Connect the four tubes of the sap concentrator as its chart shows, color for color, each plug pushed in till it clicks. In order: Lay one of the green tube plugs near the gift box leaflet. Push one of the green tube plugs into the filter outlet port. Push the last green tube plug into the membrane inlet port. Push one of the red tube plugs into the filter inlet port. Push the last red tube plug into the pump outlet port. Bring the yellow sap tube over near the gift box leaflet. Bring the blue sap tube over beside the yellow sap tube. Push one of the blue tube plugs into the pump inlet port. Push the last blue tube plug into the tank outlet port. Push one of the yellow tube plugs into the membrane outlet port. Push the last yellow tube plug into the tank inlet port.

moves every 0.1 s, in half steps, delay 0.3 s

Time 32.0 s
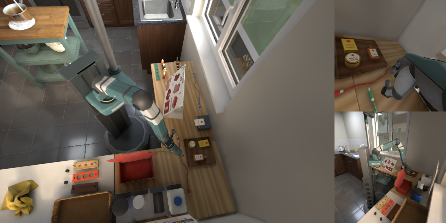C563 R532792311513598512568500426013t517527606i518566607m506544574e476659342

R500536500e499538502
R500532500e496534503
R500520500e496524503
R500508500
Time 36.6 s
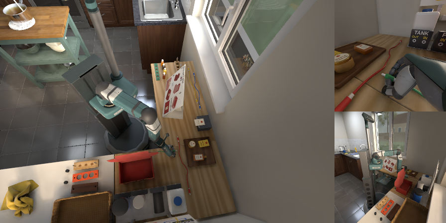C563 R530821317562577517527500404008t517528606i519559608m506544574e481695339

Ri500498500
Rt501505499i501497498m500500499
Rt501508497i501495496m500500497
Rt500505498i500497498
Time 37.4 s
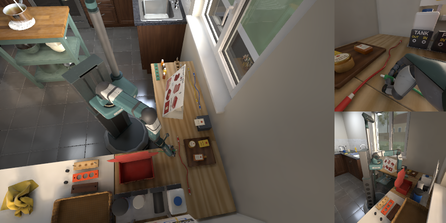C563 R530821317562577517527500404003t518531606i519555608m506544571e481695339

hold
R499498502t500502498m500500497
R503488504
R511472506500498500500m500500497
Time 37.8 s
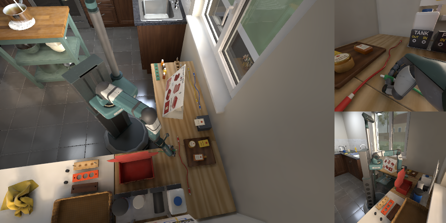C563 R530821317562577517527500404003t518531607i519555608m507544568e481695339

R517454507498496499500
R520442509499498497500
R527432513502500492500m500501498
R533424514502500488500
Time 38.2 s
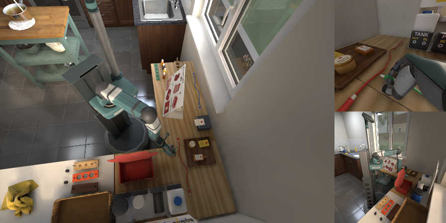C563 R532817318562577518528500404003t518531606i519555608m507544565e481689341

R540416515502502483500
R544410515505502478500
R547408514506504476500
R547408514506502476500
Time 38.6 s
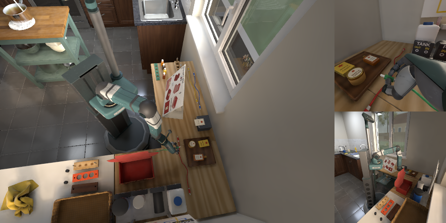C563 R538801320567572519528499404004t518531606i519555608m507545562e480677345

R542406507505504478500
R537404500507504479500i501494496
R530402487507506479500
R521402475506508481500t499502498
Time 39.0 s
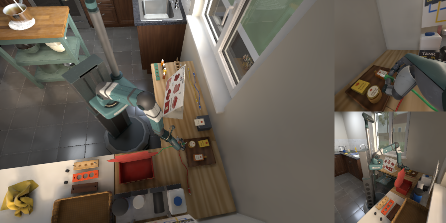C563 R548781323578559520526499403004t518531606i519555608m507545562e477666351

R510406462504510484500
R500410450503512486500
R493414442502512488500
R487420433501514489500
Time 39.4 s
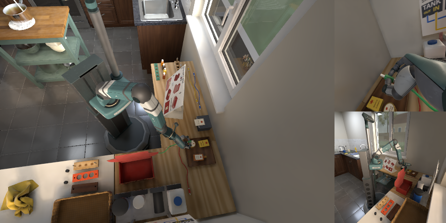C563 R554759319587546518520500402004t518531606i519555608m507545562e471655354

R483422431500514491500
R481422430500514491500
R480424429500514491500
R481426430499512493500
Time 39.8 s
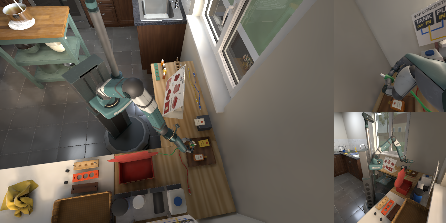C563 R553740306592537510511500401004t518531606i519555608m507545562e462646353

R483432436499512493500
R484438443499510493500
R486448451500508496500
R488456459500508496500
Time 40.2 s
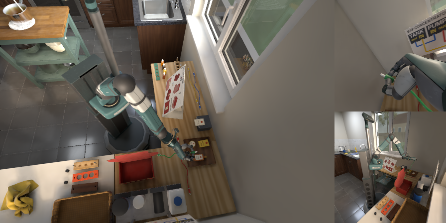C563 R549724291595532501501500400004t518531606i519555608m507545562e454641353

R491466467500506496500
R492474473499504497500
R495484484498504499500
R497492494
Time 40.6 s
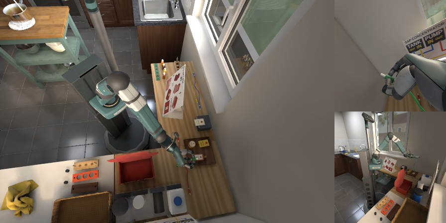C563 R547713282596528496495500400004t518531606i519555608m507545562e450638353

hold
hold
hold
hold
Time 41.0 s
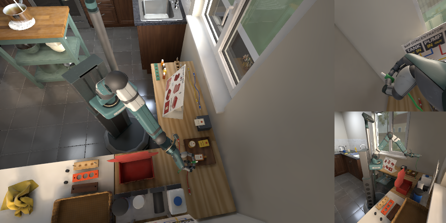C563 R546710279596527494494500400004t518531606i519555608m507545562e449638353

R500500500500500500500
hold
hold
R504520514501498503500t499502499
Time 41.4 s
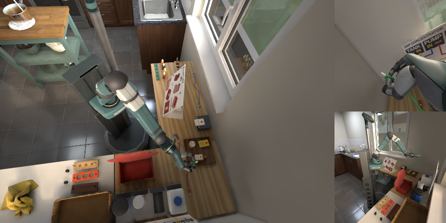C563 R546710278596527494494500400004t518531606i519555608m507545562e449638353

R508542527502494505500
R514562542501492510500
R514574553500490512500
R514580562499488513500
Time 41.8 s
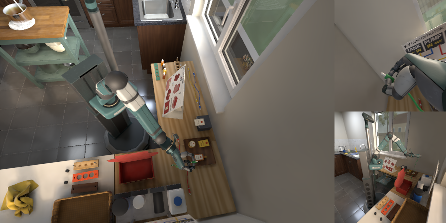C563 R546713280596528495495500400004t517531606i519555608m507545562e450639352

R514584570499486513500
R513580576499486513500
R512578582498484515500
R509576583498484515500
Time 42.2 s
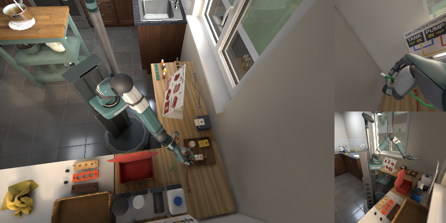C563 R549729292593537503503500400004t517531607i519555608m507545562e457643352

R509574583498482515500
R510572585497482514500
R508572584497482514500
R509576583497482514500
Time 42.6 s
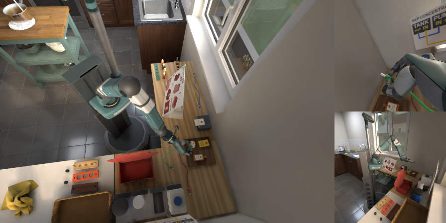C563 R551747310588547513515500401004t517531607i519555608m507545562e464648354

R508578580496480516500
R509582576495480518500
R506584572493480517500
R504588566492480518500
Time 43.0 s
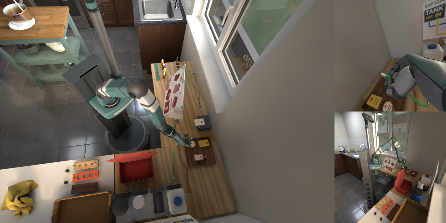C563 R552763328580556523528499404004t517531607i519555608m507545562e473656357

R504592564492478518500
R506592560489478519500
R505594557489478519500t500503498i502493496
R502594558489478519500t500504497i502492495
